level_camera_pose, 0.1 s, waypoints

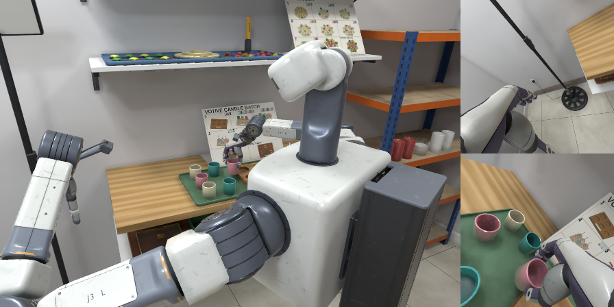R 22 588 1273, 0 100 1, -75 0 67, 46, tips 15 16 124, 24 77 125, 6 77 125, -10 41 57, -21 41 52. L -400 439 663, 0 100 0, 73 0 -68, 96, tips 15 12 123, 21 -106 124, 4 -106 125, -12 -107 122, -28 -104 102. Base. Camera 675, 1 39 92, 100 -2 0
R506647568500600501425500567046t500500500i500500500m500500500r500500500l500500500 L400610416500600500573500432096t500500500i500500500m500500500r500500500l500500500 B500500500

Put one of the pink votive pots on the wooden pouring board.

R528644583500600501440499580032t501521497i499490499m500488498r500501499l501500500
